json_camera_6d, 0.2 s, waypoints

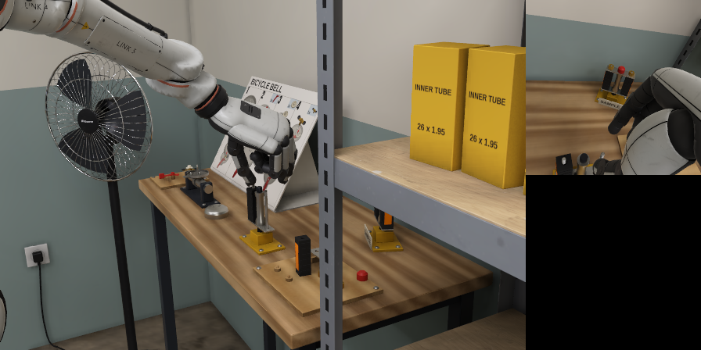R 7 2 1158, 9 78 62, 100 -5 -8, 23, tips 21 35 177, 22 98 178, 9 61 105, -14 57 94, -30 55 84. Camera 506, -4 -95 -30
{"arm": {"position": [0.007, 0.002, 1.158], "rotation": [0.032, -0.622, 0.782, 0.996, -0.048, -0.079], "gripper": 0.023, "thumb": [0.021, 0.035, 0.177], "index": [0.022, 0.098, 0.178], "middle": [0.009, 0.061, 0.105], "ring": [-0.014, 0.057, 0.094], "little": [-0.030, 0.055, 0.084]}}

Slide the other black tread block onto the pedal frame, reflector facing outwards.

{"arm": {"position": [0.018, 0.010, 1.145], "rotation": [0.167, -0.644, 0.746, 0.972, -0.019, -0.234], "gripper": 0.023, "thumb": [0.021, 0.035, 0.177], "index": [0.021, 0.098, 0.178], "middle": [0.009, 0.061, 0.105], "ring": [-0.014, 0.057, 0.094], "little": [-0.030, 0.056, 0.084]}}
